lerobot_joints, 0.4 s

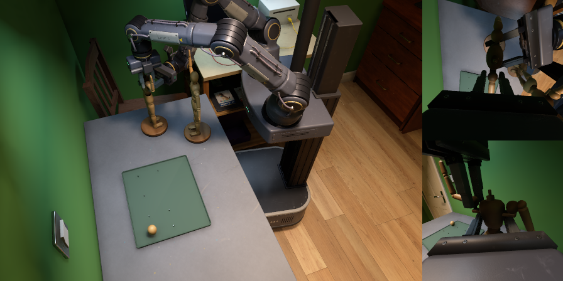R joints -27 56 -29 111 -34 -76 15, 586 0 247, 74 67 2, 67 -74 -1, 47. L joints -19 49 10 58 -27 82 -40, 573 38 288, 2 1 -100, -95 -31 -2, 28. Torso joints 583. Base. Camera 482 1011 1088, -10 -63 -77, -99 16 -1
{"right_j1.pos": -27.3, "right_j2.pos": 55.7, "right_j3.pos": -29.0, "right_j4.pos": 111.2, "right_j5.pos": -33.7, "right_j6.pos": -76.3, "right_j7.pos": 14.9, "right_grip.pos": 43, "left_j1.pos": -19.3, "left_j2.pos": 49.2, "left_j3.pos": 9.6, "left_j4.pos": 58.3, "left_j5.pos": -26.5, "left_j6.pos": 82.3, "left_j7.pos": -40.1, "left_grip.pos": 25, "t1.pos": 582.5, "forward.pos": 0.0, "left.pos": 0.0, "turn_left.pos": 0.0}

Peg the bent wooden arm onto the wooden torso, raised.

{"right_j1.pos": -27.3, "right_j2.pos": 55.7, "right_j3.pos": -29.0, "right_j4.pos": 111.2, "right_j5.pos": -33.7, "right_j6.pos": -76.2, "right_j7.pos": 15.0, "right_grip.pos": 34, "left_j1.pos": -19.7, "left_j2.pos": 49.2, "left_j3.pos": 9.9, "left_j4.pos": 55.1, "left_j5.pos": -25.8, "left_j6.pos": 85.7, "left_j7.pos": -41.0, "left_grip.pos": 25, "t1.pos": 582.4, "forward.pos": -0.1, "left.pos": 0.1, "turn_left.pos": 0.0}
